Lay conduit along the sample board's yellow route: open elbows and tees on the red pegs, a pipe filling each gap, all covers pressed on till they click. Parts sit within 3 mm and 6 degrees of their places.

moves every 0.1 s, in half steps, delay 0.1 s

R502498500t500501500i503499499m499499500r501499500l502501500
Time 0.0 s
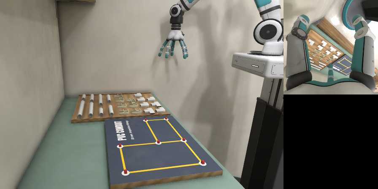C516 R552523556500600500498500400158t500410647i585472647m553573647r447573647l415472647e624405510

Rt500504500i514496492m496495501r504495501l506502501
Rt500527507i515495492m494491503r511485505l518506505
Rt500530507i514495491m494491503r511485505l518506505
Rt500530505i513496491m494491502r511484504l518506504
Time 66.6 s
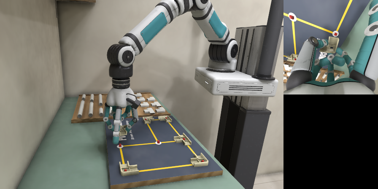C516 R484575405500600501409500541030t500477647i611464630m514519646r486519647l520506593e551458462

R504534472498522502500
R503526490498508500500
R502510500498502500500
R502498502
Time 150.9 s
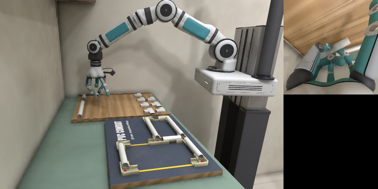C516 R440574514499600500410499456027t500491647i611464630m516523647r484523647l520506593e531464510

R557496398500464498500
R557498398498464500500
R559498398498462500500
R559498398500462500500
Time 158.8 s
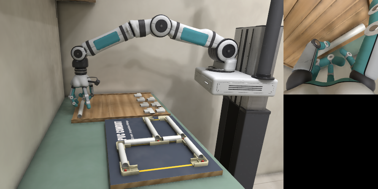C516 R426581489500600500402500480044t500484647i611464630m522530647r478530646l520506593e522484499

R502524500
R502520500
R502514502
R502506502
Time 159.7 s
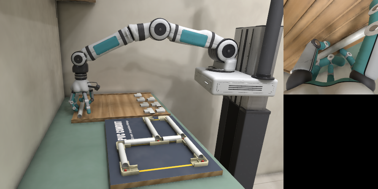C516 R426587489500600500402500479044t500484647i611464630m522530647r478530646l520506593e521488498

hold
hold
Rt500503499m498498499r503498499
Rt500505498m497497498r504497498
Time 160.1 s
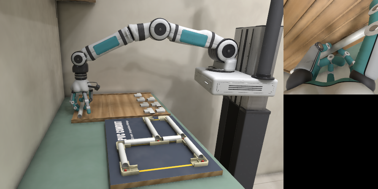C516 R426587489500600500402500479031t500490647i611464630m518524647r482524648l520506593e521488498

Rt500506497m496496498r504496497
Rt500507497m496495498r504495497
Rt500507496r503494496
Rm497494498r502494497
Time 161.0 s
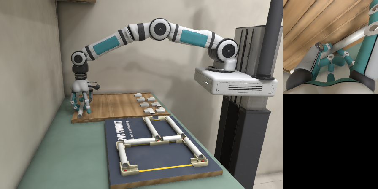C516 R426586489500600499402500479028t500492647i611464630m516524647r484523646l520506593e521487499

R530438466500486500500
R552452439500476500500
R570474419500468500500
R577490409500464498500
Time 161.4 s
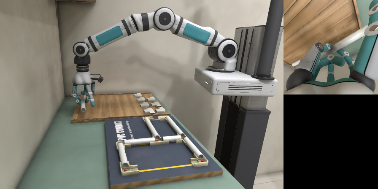C516 R432575481499600499405499469027t500492647i611464630m516523647r484523646l520506593e526474495

R577494409500464498500
R577498409500464500500
R577498409500464500500
R577498409500464498500
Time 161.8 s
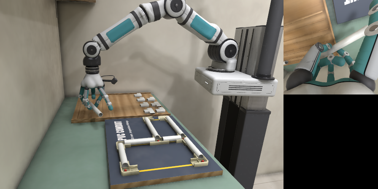C516 R449574460499600500417500444027t500492647i611464630m516523647r484523646l520506593e535462486

R577496409498464498500
R577496409498464500500
R576498411500464500500
R577498409500464498500
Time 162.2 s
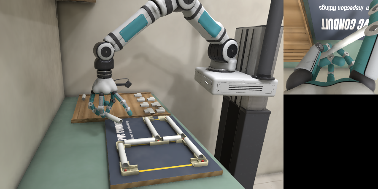C516 R466574440500600500436500423027t500492647i611464630m516523647r484523646l520506593e543456477

R577496409498464498500
R577496409498464500500
R577498409500466500500
R577498409500466500500
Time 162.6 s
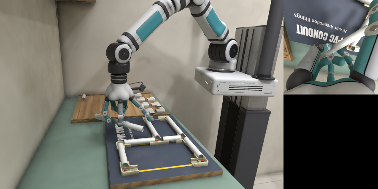C516 R485574416500600500463500407027t500492647i611464630m516523647r484523646l520506593e553453465

R577498409498464500500
R577496409498464498500
R576496411498464498500
R576498411498464500500
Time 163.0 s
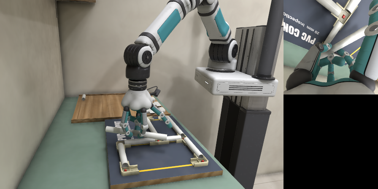C516 R499574398500600500486500401027t500492647i611464630m516523647r484523646l520506593e559454458

R574500411500464500500
R563506424500470500500
R548516443498478500500
R530526466498486500500
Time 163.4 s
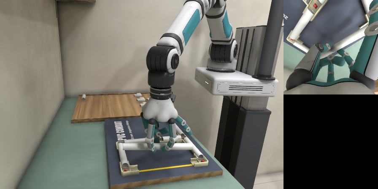C516 R515575379500600501513501401027t500492647i611464630m516523647r484523646l520506593e565457449

R515530485498492500500
R506518496
hold
hold
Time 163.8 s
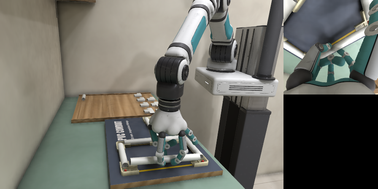C516 R519581374500600500520500402027t500492647i611464630m516523647r484523646l520506593e566461445

R502502502500502502500
R500508500500502504500
R500510500500500504500
R502508502498500504500
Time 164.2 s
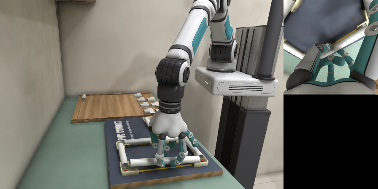C516 R519582374499600500519500402027t500492647i611464630m516523647r484523646l520506593e566461445

R506504504
R508502505
R506502502500500498500
R502504500502500494500
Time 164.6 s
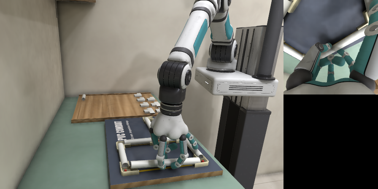C516 R520584374498600499519499402027t500492647i611464630m516523647r484523646l520506593e566461445

R498504502
R498502502500500498500
hold
hold
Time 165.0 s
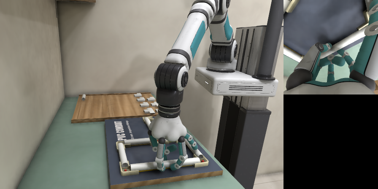C516 R519585374501600500519500402027t500492647i611464630m516523647r484523646l520506593e565463444

hold
Rt500490500m506508500r494508500
Rm504506498r496506498
Rt500489499m504506498r496506498
Rt500494500m506508500r493509500
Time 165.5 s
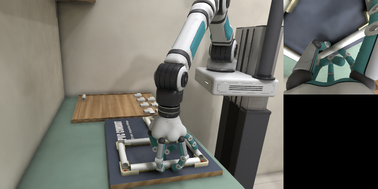C516 R519585374500600500519500402040t500484647i611464630m519528645r480528645l520506593e565463444

Rt500500501m507509501r493509502
Rt500503501m506507502r495506502
Rm503503501
Rr499500501
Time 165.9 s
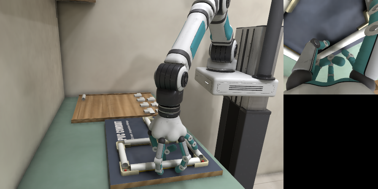C516 R519585374500600500519500402055t500482647i611464630m526536646r474536646l520506593e565463444

hold
hold
R502484502
R500468504
R493456520500506500500
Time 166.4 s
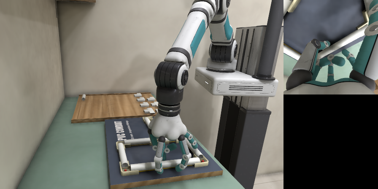C516 R519583374500600500519500402055t500483647i611464630m526536647r473536647l520506593e565463444

R479452543500512500500
R461462571500518500500
R445480594500524500500
R439492604500528502500
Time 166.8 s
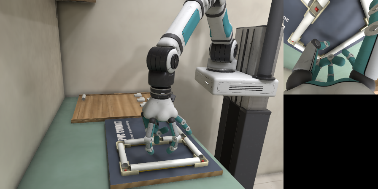C516 R512574385500600500508500400055t500483647i611464630m526536647r473536647l520506593e565455451

R438496606500528502500
R438496606500528502500
R438498606500530502500
R438498606502530502500
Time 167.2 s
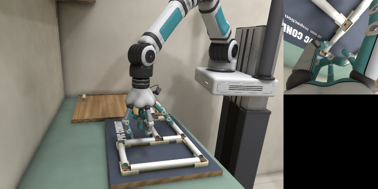C516 R498574408499600499486499401055t500483647i611464630m526536647r473536647l520506593e559450463

R439498604502528502500
R439498604500528502500
R438498606500528502500
R440498606500528502500
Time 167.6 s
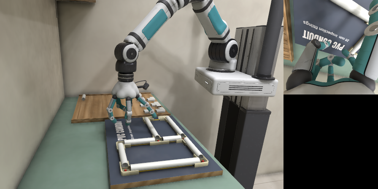C516 R483574431498600499465498406055t500483647i611464630m526536647r473536647l520506593e554448473

R440498606500528502500
R438498606500528502500
R439498604500528502500
R439498604500528502500
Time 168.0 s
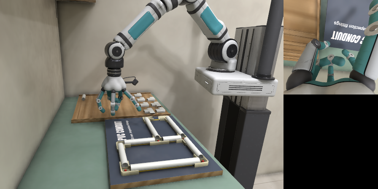C516 R469574455497600499445497416055t500483647i611464630m526536647r473536647l520506593e547449483

R438498606500528502500
R440498606500528502500
R440496606500528502500
R439498604500528502500
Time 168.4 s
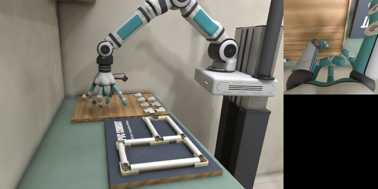C516 R455574478496600499429496430055t500483647i611464630m526536647r473536647l520506593e541453493

R439498604498528504500
R438498606498528504500
R438498606500528502500
R438500606500530502500
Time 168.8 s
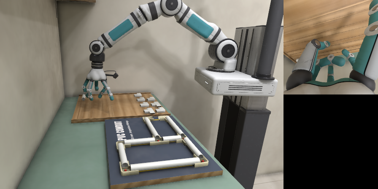C516 R440574501495600498415494447055t500483647i611464630m526536647r473536647l520506593e534460503

R438498606498528502500
R440498606498528502500
R443500602500528502500
R450508587500524502500
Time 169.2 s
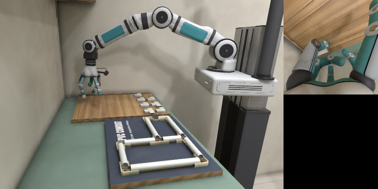C516 R426574524494600498406494467055t500483647i611464630m526536647r473536647l520506593e526473514

R461518567500518504500
R477528541500510502500
R491532519500506502500
R497522508
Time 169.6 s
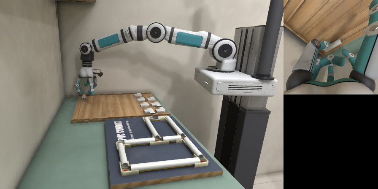C516 R419579536493600498403493479055t500483647i611464630m526536647r473536647l520506593e521491521

hold
hold
hold
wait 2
R504498498
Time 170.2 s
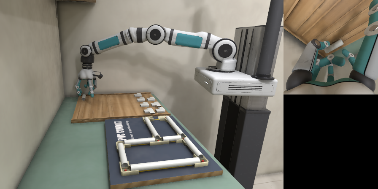C516 R418581537492600498402492480055t500483647i611464630m526536647r473536647l520506593e521494522

hold
hold
hold
Rt500512497
hold
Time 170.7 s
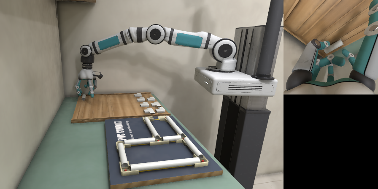C516 R418581537492600498402492479055t500483647i611464630m526536647r473536647l520506593e521493521

Rt500510498
hold
hold
hold
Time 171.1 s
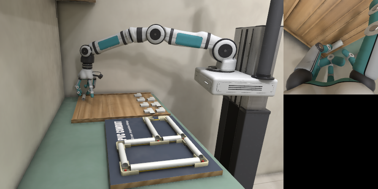C516 R418581537492600498402492479047t500495645i611464630m526536647r473536647l520506593e521493521

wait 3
R502508500
R502520500
R502524500
R502520500
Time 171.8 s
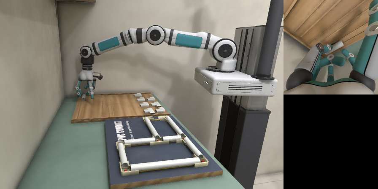C516 R418584537493600498402492480047t500496645i611464630m526536647r473536647l520506593e520495521

R500512500
R498506500
R498502498
R498500498
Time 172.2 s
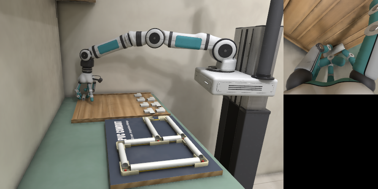C516 R417587537492600498402492480047t500496645i611464630m526536647r473536647l520506593e520499521

hold
hold
Rt500500499
hold
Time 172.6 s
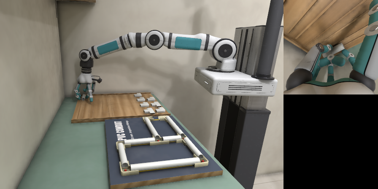C516 R417588536492600498402492480047t500495645i611464630m526536647r473536647l520506593e520500521

hold
Rm494492501r506492501
hold
Rm494491500r507491500
